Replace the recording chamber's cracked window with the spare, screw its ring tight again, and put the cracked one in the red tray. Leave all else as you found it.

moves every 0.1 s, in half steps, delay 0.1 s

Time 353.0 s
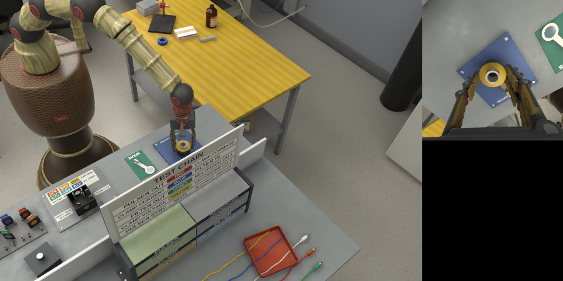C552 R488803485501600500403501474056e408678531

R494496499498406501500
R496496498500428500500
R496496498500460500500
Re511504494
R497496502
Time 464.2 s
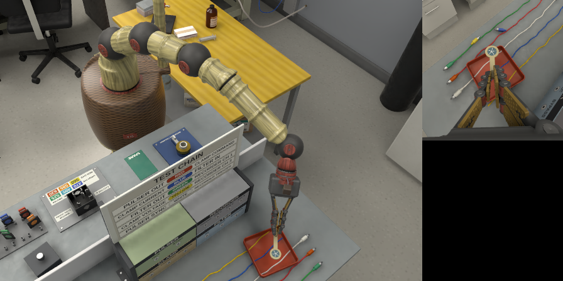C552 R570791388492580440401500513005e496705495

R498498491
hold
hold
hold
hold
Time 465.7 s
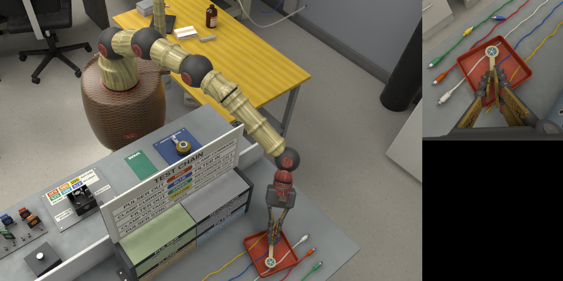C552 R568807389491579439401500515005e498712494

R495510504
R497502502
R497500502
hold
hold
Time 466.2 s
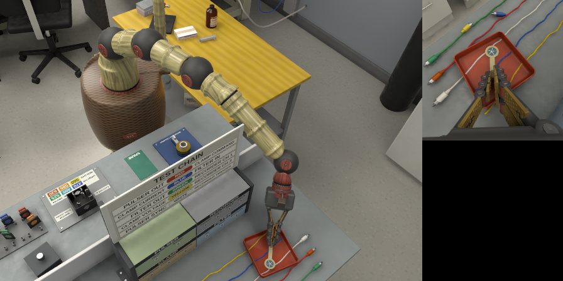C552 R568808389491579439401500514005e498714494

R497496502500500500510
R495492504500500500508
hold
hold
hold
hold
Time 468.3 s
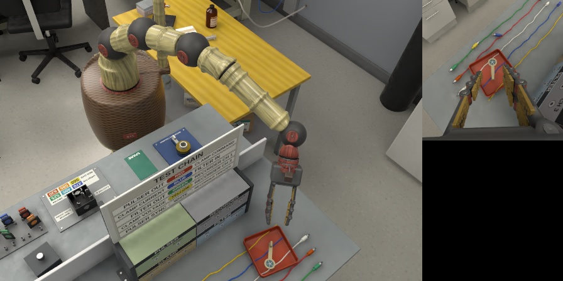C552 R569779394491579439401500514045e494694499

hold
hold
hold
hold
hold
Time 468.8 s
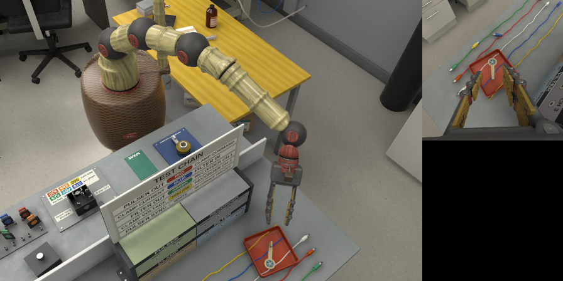C552 R569779394491579439401500514045e494694499

hold
hold
hold
hold
hold
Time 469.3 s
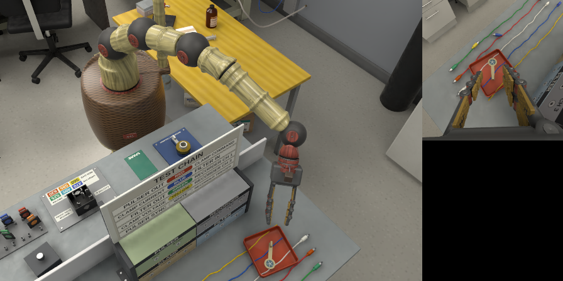C552 R569779394491579439401500514045e494694499

done
